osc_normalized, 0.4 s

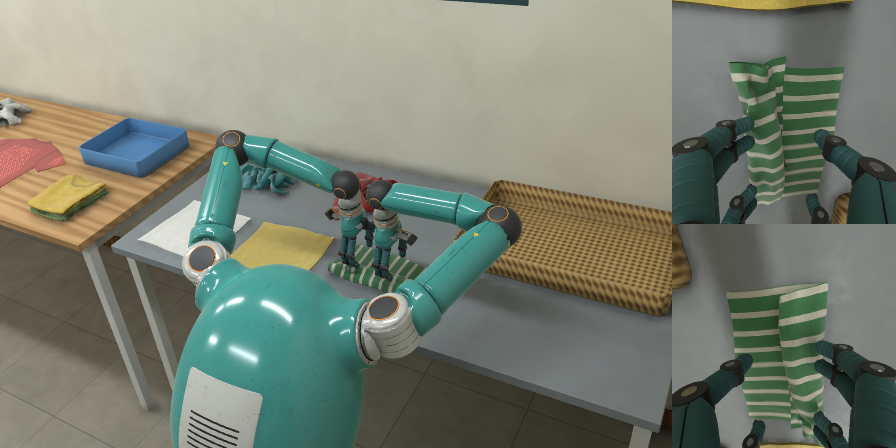R 451 -58 65, 16 -2 -99, -98 9 -16, 68, tips 0 -43 145, 12 42 147, -12 42 147. L 458 44 67, 16 -2 -99, 98 -9 16, 65, tips 0 42 146, 12 -40 146, -12 -40 146. Base. Camera -777 -715 1153, 69 46 -56, 50 -86 -10

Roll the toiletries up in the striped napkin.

[-0.086, 0.021, -0.098, 0.007, 0.123, 0.077, -0.23, 0.000, -0.023, 0.000, 0.000, 0.026, 0.000, 0.000, 0.024, 0.000, -0.103, 0.017, -0.103, 0.006, 0.108, 0.078, -0.13, 0.000, 0.016, 0.000, 0.000, -0.009, 0.000, 0.000, -0.008, 0.000, 0.000, 0.000, 0.000]
